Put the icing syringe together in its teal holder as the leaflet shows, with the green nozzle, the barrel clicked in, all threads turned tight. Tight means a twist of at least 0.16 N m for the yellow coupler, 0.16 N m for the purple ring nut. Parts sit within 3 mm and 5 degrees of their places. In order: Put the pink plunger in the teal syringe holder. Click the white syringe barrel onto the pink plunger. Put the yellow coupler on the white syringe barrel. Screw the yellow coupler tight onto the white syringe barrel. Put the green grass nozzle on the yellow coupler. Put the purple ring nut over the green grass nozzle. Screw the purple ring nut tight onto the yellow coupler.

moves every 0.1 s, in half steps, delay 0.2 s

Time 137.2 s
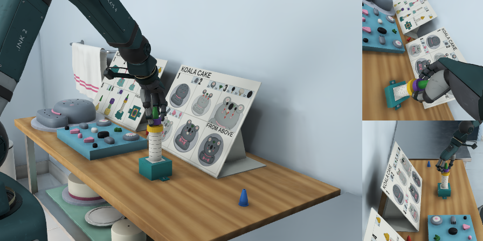C515 R484577542514599497527499596039t515520624i522573626m505573625e440479447

R488506494507434432500
R490506492513444430500
R494504492509468456500
R498502498504490484500
hold
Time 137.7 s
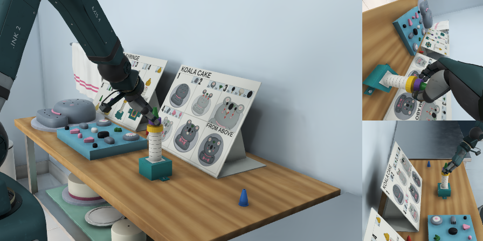C515 R483578541564574521469500595038t515520624i522574626m505573625e436477444

R500500500
Rt500505500i500493499m499496500
hold
Rt500499500m500496500
Ri500501500m500496500
Rt500499500m500496500
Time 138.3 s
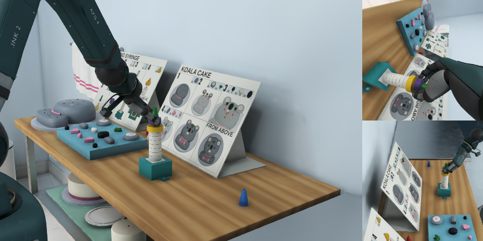C515 R483578542565572523467500594033t515522624i522569625m504570625e435476444

Rm500496500
Rt500503500i499499500m500501500
Rt501507499i499496499m500500499
R500500500498502504500t501505499i500497499
R502498502494512520500i500497500m500498500
R506498506491526536500t500505499i500497500m500497500
R506498506489534544500t500506499i500496499
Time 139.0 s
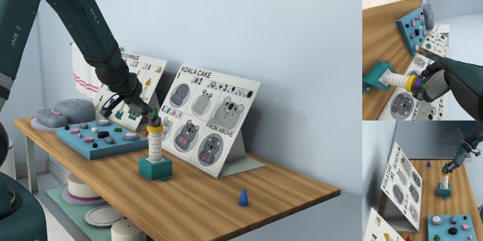C515 R483578542565573522467500595031t515522624i521568625m504568625e435476444

R506496506491538544500t501507499
R508498504497540542500m500497499
R508498504501544538500
R508496502503544536500t502507499
R508498502505546536500
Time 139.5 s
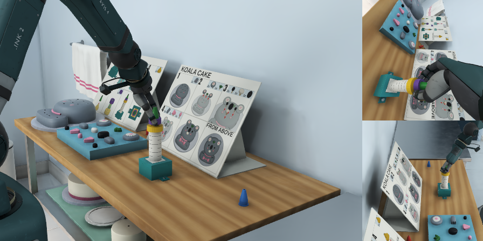C515 R483578542536593501498500600029t514522624i521567625m504566625e438478446

R508498500509546534500
R508498498511546532500t502508499i499496500
R508500496515548530500
R508500496517548530500
R506500496519546528500i500495499
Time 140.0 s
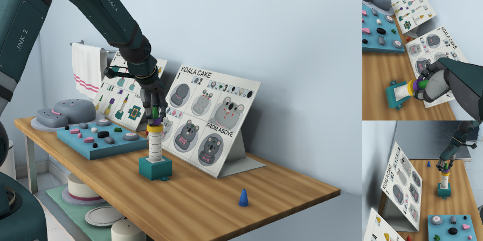C515 R484578542506600497536500593029t514523624i521567625m504566625e440479448

R506502494523546526500
R506502492527546525500
R504502492529544525500t502508498
R504502492532542523500m501497499
R502504490536540521500t502510498i499494498
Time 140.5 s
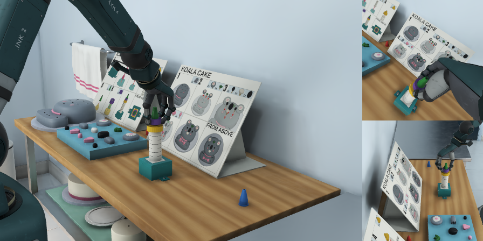C515 R484577542481596522576500565028t514523624i521567625m504566625e440478445

R500508490538536521500
R500508490538532519500t502508499i500496499m500497500
R498508494522518512500t501503500i500499500m499499500
R498506500500502502500t500499500i500501500m499501500
R498502508470476487500t500497500i500503500m499503500
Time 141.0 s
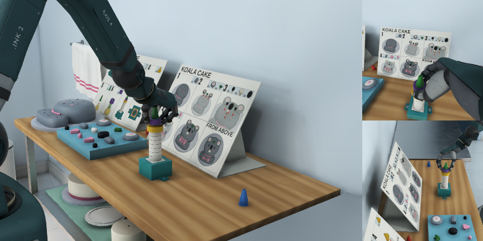C515 R485577541478577560594499535030t514522624i521566625m505568625e440477443

R498500512443454473500t501496500i500503500
R496496514439438465500m500502500
R494492512447430459500t501500500i500504500m500502500
R492494510459424457500m500502500
R490496508467422453500t500502500
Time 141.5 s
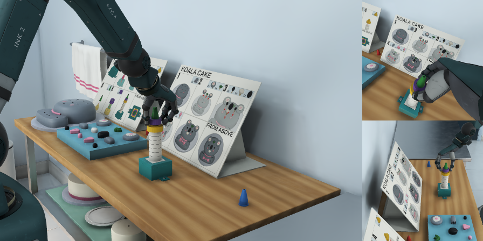C515 R485578542480594528580499560037t514518624i521570626m504571625e440478444

R488500504475422450500
R486500502481422446500t500501500m500501500
R486502498489424442500
R488504496499428436500
R488506494509436432500
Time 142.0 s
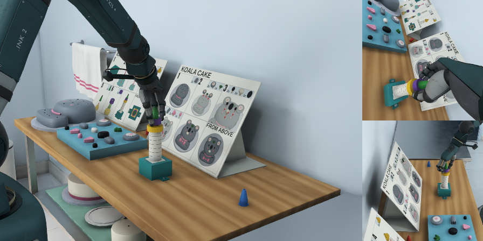C515 R484577542519598497520500598038t515520624i521573625m504573625e439479447

R490506492513444432500t500505500i500495500m500496500
R494504494509468456500t500501500
R498500498504488484500i500494500m500496500
R500500500t500499500i500494500m500496500
Ri500494500m500496501
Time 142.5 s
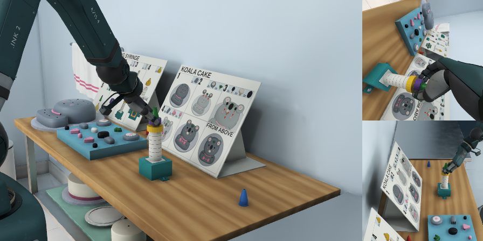C515 R483578542565573522467500595034t515522624i521570626m504570625e435476444

Ri500500499m500496501
Ri500501499m500495500
Rt500503499i500496499m500499499
Rt501507499i500493499m500499499
Rt501511498i499491498m500497498
